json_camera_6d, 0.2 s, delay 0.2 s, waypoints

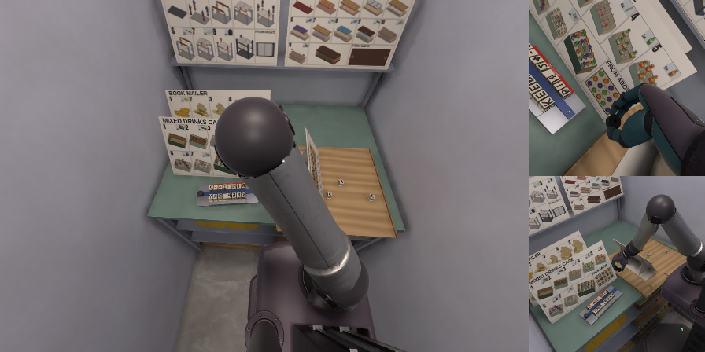R 18 -12 815, 3 53 85, -37 -78 50, 20, tips 14 28 124, 24 62 125, 6 64 125, -10 43 56, -22 42 51. Base. Head 3 57. Camera 842, 0 -54 -84
{"arm": {"position": [0.018, -0.012, 0.815], "rotation": [-0.928, 0.330, -0.172, -0.371, -0.783, 0.500], "gripper": 0.020, "thumb": [0.014, 0.028, 0.124], "index": [0.024, 0.062, 0.125], "middle": [0.006, 0.064, 0.125], "ring": [-0.010, 0.043, 0.056], "little": [-0.022, 0.042, 0.051]}, "base": [0.000, 0.000, 0.000], "head": [0.048, 1.001]}

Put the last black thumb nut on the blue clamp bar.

{"arm": {"position": [-0.035, 0.021, 0.845], "rotation": [-0.845, 0.469, -0.256, -0.534, -0.716, 0.450], "gripper": 0.005, "thumb": [0.016, 0.045, 0.119], "index": [0.023, 0.055, 0.123], "middle": [0.006, 0.055, 0.121], "ring": [-0.011, 0.043, 0.056], "little": [-0.021, 0.041, 0.051]}, "base": [0.000, 0.000, 0.000], "head": [0.048, 1.001]}
